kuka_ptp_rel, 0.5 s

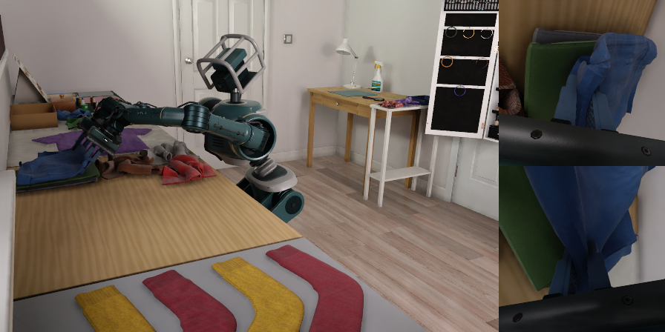R joints 92 21 -74 80 53 -82 -34, 652 -86 869, 68 0 -74, 74 0 68, 12. L joints 114 23 -109 82 75 -65 -27, 647 101 865, 67 3 -74, 74 -6 67, 12. Torso joints 147. Base. Camera 806 1706 1337, -42 -85 -30, -90 44 1

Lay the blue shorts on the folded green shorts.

R: PTP_REL {A1 -0.85, A2 0.28, A3 -0.53, A4 0.85, A5 -0.30, A6 -0.14, A7 0.12}
R: GRIP(9.7)
L: PTP_REL {A1 -0.73, A2 0.06, A3 -0.08, A4 0.25, A5 -0.06, A6 -0.13, A7 0.96}
L: GRIP(9.9)
